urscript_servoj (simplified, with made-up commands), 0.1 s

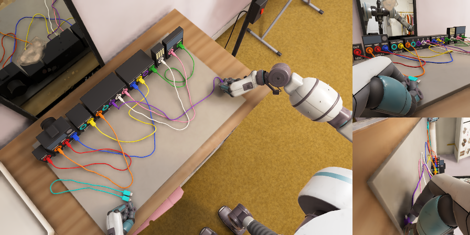R joints 2 49 15 113 89 -47 -105, 586 -442 30, 75 -6 -66, 11 99 3, 0, tips 21 45 154, 24 74 156, 8 55 93. L joints 2 14 18 126 64 -64 -14, 484 238 -6, 14 -56 -82, -94 18 -29, 0, tips 47 -80 126, 29 -55 79, 8 -50 80. Torso joints 481. Base. Camera 374 84 1095, 22 -22 -95, -70 -71 0
right: servoj([0.0346, 0.8547, 0.2671, 1.9767, 1.5485, -0.8278, -1.8401])
right: rq_move(255)
right: set_thumb([0.021, 0.045, 0.154])
right: set_index([0.024, 0.074, 0.156])
right: set_middle([0.008, 0.055, 0.093])
left: servoj([0.0320, 0.2494, 0.3218, 2.1951, 1.1230, -1.1249, -0.2464])
left: rq_move(255)
left: set_thumb([0.047, -0.080, 0.126])
left: set_index([0.029, -0.055, 0.079])
left: set_middle([0.008, -0.050, 0.080])
set_torso([0.481])
set_base([0.000, 0.000, 0.0000])

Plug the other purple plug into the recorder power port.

right: servoj([0.0426, 0.8580, 0.2585, 1.9725, 1.5383, -0.8261, -1.8324])
right: set_thumb([0.023, 0.058, 0.149])
right: set_index([0.027, 0.057, 0.150])
right: set_middle([0.008, 0.054, 0.090])
left: servoj([0.0320, 0.2429, 0.3200, 2.1716, 1.1375, -1.1157, -0.2655])
left: set_thumb([0.041, -0.080, 0.128])
left: set_index([0.029, -0.054, 0.079])
left: set_middle([0.007, -0.050, 0.082])
set_base([0.000, 0.000, 0.0002])
